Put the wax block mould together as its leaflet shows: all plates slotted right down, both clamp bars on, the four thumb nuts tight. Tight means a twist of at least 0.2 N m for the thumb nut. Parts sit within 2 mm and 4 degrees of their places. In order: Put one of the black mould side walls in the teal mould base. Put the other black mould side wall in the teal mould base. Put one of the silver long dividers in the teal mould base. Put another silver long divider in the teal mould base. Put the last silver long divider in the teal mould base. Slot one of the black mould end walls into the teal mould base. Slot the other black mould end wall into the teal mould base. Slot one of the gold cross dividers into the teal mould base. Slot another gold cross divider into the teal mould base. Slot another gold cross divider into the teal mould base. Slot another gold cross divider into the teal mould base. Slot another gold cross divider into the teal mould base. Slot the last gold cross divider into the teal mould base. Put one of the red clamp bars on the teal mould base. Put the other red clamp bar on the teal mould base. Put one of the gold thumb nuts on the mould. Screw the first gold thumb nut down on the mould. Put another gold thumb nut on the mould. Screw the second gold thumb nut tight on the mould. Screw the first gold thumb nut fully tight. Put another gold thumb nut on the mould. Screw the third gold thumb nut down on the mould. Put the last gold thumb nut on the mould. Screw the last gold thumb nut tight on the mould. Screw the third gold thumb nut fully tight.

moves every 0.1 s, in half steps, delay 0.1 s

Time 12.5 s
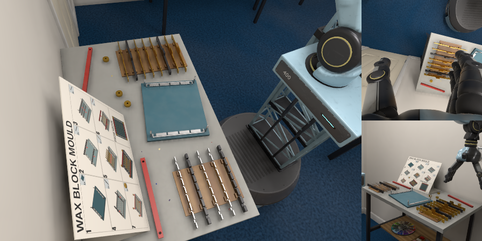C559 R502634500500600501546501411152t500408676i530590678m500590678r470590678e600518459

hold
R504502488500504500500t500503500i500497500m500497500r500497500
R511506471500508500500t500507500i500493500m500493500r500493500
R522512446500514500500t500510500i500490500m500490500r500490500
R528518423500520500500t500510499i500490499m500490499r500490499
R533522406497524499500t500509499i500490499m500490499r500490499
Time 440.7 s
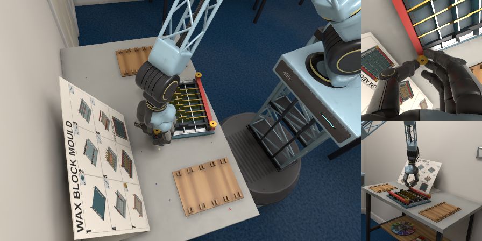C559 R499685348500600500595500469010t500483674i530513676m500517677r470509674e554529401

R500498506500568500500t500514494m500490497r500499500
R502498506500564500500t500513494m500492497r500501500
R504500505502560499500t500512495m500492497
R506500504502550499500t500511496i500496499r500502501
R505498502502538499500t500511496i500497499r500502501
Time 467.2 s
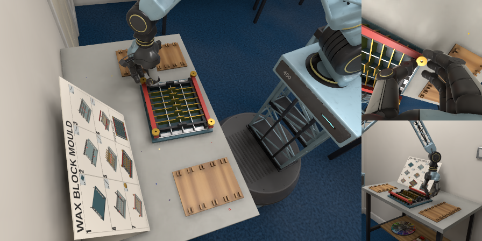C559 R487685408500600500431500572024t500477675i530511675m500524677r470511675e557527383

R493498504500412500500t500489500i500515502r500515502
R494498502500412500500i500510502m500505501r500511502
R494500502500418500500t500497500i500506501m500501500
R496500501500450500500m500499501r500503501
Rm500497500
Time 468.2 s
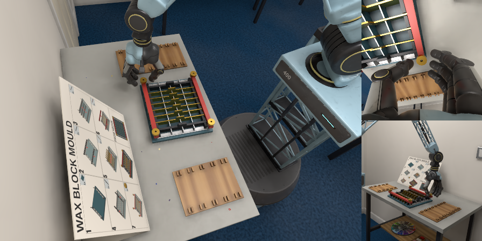C559 R485684409500600501400500500039t500468675i530529678m500530678r470528678e558526395

Rt500510500i500490500m500490500r500490500
R500500500t500511500i500489500m500489500r500490500
Rt500510500i500496500m500495500r500495500
Rt500504500i500496500m500495500r500496500
Rt500502499i500499499m500497499r500498499
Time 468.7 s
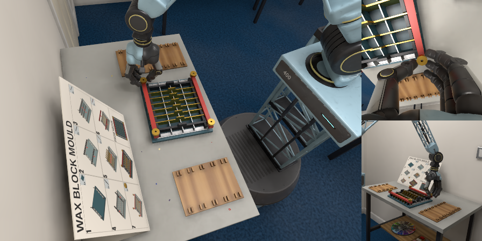C559 R485685409500600500400500501017t500479676i530517678m500519679r470516678e557526396

Rt500509496i500495498m500493497r500495498
Rt500517493i500492497m500490496r500492497
R500500500500504500500t500517493r500493497
R500500500500516500500t500517493i500494498m500489496r500494498
R500500500500532500500m500488496
R502500499500550500500t500515494i500495499
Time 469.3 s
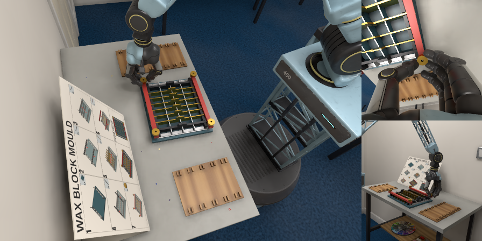C559 R486685409500600500400500506013t500481675i530512676m500518678r470508675e557526395

R502500499500562500500t500514494i500496499m500491497
R504500499500566500500t500513495i500498500r500501501
R502500499500566500500t500512495i500501500m500490497
R500500500500566500500r500502501
R499500498500562500500t500511496m500492498
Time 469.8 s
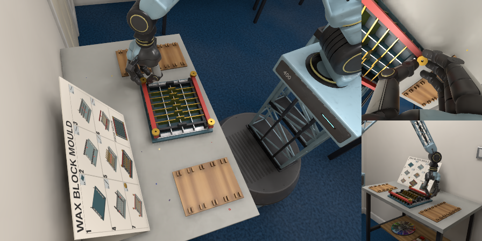C559 R487685408499600500416499554012t500482675i530511676m500517678r470507675e557526387

R496500495500552500500t500510496i500497499m500496498
R495500498500540500500m500496499
R493500498500524500500t500509496r500501500
Ri500498499
hold
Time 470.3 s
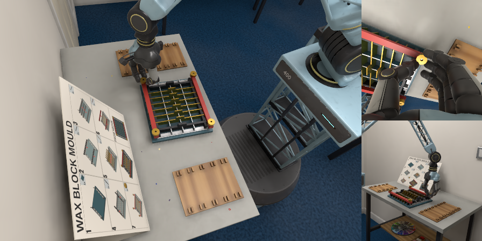C559 R488685408500600500444500583011t500482675i530512676m500516678r470508675e557527382

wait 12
Rt500510496i500497499m500494498
hold
hold
Rt500505498i500499499m500497499
Rt500500499i500501500m500500501
Rt500499500m500501500r500501500
Rm500501500
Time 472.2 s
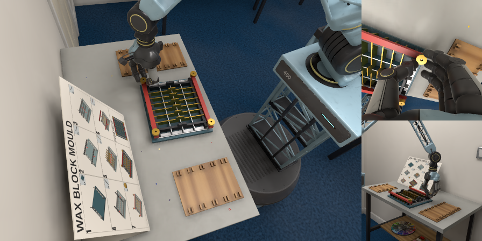C559 R488685408500600500444500583013t500479675i530512676m500516678r470509675e557527381

Rt500501500i500502500m500501500r500502500
R496500501500496500500t500501499m500502499r500502500
R494498502500464500500t500497499i500506500m500506499r500506500
R493498504500432500500t500492500i500511501m500511500r500514502
R494498506500416500500t500488500i500513502m500511501r500516502
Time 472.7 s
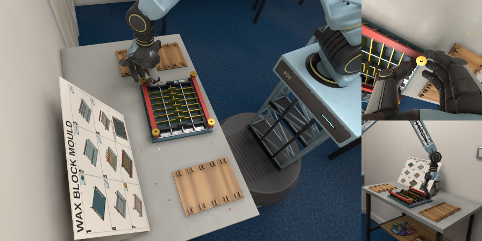C559 R487685408500600500431500572022t500476675i530516676m500520677r470513675e557527383

R495498504500412500500t500489500i500510501r500513502
R494498502500412500500t500496500i500506501
R494498502500420500500t500501500m500501500
R496500501498450501500i500502500r500502500
hold
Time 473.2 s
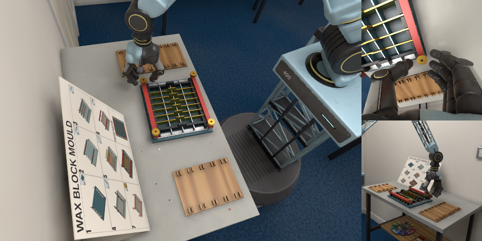C559 R485684409500600501400500504039t500467675i530528678m500529678r470528678e558526394

R499500498i500501500
hold
Ri500499500m500498500r500499500
R500502500t500504500i500495500m500495500r500495500
R500504500t500508500i500492500m500492500r500492500
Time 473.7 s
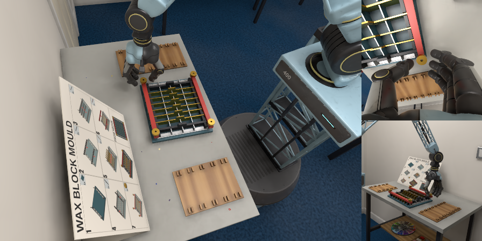C559 R485684409500600500400500501037t500468675i530529678m500528678r470529678e558526396

Rt500510500i500490500m500490500r500490500
Rt500511500i500489500m500490500r500489500
Rt500509500i500495500m500495500r500496500
Rt500499500i500496500m500499500r500496500
Rt500506497i500498499m500495498r500498499
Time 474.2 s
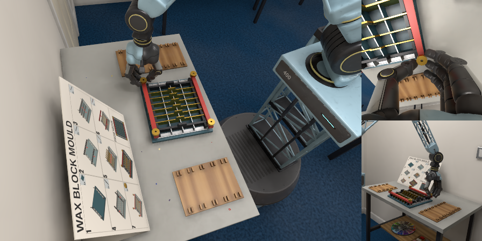C559 R485685409500600500400500501017t500478676i530517678m500519679r470517678e557526396

R499500498t500514494i500494497m500491496r500494497
Rt500519492i500492497m500489496r500492497
R499500498500502500500m500489496
R499498498500516500500t500518493i500494498m500487496r500495499
R501498497500532500500t500517493i500494498
R501500497500550500500i500494498m500490498
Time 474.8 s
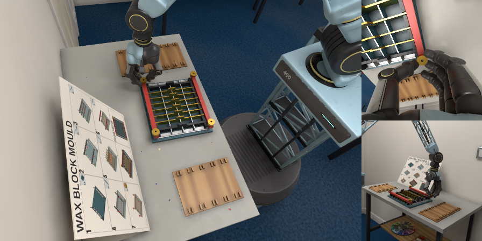C559 R486685409500600500400500506011t500482675i530512676m500516677r470508675e557526395

R501500497500562500500t500515494i500495498m500490497
R502500495499566498500t500514495i500497499m500490497r500501501
R501500497499566498500t500513495i500499500m500489496r500502501
R499500498500564500500t500511496i500501500r500502501
R499500498500562500500t500510496i500503501r500502501
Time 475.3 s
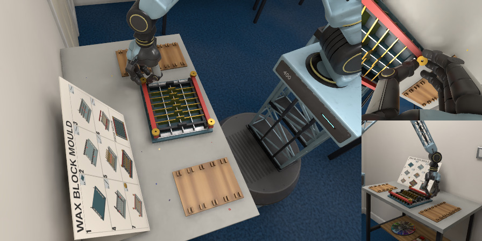C559 R487685408500600500416500555013t500482675i530508676m500518679r470508675e557526388

R498500501500552500500t500509497i500505502r500502501
R497500503500540500500i500506502r500502500
R498500505500524500500i500507502m500488496
Rt500510496i500501500m500492497
Ri500499499m500494498
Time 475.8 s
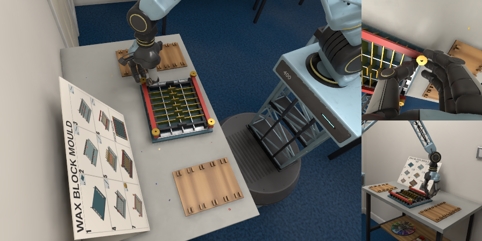C559 R488685408500600500443500582013t500480676i530513677m500516678r470510676e557527382

Ri500498499
R494500500503502501500t500511495i500498499
Rm500493497
Rt500512495i500498499
Rt500512495i500497499m500492497r500499500
